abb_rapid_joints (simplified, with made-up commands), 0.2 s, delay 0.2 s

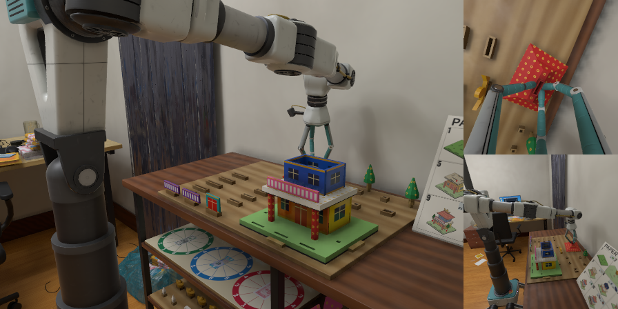R joints 78 5 -94 26 -88 67 -151, 750 -17 75, 13 12 -98, 98 -16 11, 11, tips 0 -18 200, 7 5 200, -6 6 201. Torso joints 456. Base. Camera -213 -733 432, 63 74 -26, 76 -65 -4
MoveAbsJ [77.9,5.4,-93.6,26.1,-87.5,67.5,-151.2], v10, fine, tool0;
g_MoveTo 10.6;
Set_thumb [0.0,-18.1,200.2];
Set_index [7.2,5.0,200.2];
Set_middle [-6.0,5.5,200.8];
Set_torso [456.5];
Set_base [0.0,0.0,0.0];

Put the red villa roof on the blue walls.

MoveAbsJ [77.8,5.5,-93.6,26.2,-87.5,67.4,-151.1], v10, fine, tool0;
g_MoveTo 4.2;
Set_thumb [0.0,-5.5,196.0];
Set_index [-8.0,-4.6,193.1];
Set_middle [9.6,-6.2,192.7];
